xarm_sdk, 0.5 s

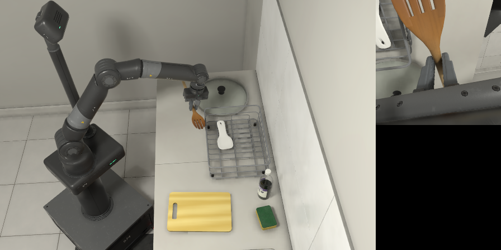R 352 529 170, -11 -13 -99, -51 -84 17, 16. Camera 1271 -372 1630, -46 43 -78, 73 68 -6
arm.set_servo_cartesian([352.4, 529.3, 170.3, 170.3, 1.5, -31.7])
arm.set_gripper_position(122)

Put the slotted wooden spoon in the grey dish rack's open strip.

arm.set_servo_cartesian([478.5, 493.9, 166.0, 165.7, 1.5, -36.0])
arm.set_gripper_position(0)
